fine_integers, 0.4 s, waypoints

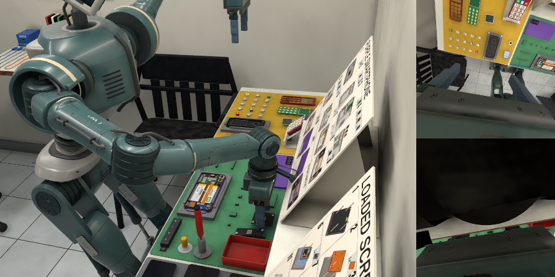R 532 -148 22, -1 0 -100, 0 -100 0, 57. L 365 337 320, 0 0 -100, 0 -100 0, 110. Base. Camera 698 -992 759, -28 81 -51, 95 29 -7
53161,-14817,2236,-31371,13,91,5650,36487,33745,32030,-31412,-23,-7,11000,0,0,0

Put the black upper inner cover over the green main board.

53142,-14822,1839,-31427,77,114,5650,36486,33746,32030,-31413,-23,-8,11000,-69,-27,-5
